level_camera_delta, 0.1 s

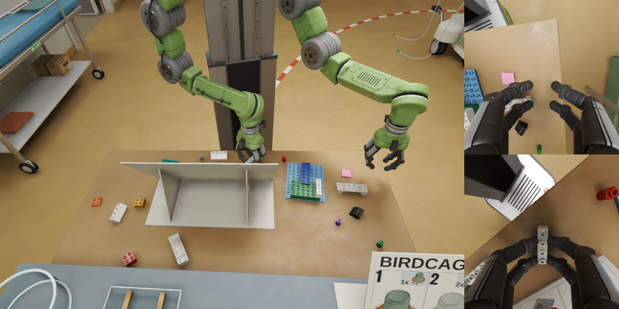R 16 781 702, 0 100 0, 76 0 -65, 9, tips 19 -10 146, 18 15 145, -18 13 145, -18 -12 145. L 436 717 604, 0 100 0, 97 0 -24, 28, tips 18 22 147, 18 -22 147, -18 -22 147, -18 22 146. Base. Camera 802, -5 73 68, 100 7 0

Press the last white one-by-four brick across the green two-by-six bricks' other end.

R510483497500499500491t500522488i500468483m500469483r500530483 L500500500500500500501t500500500i500500499m500499500r500501500 B500500500
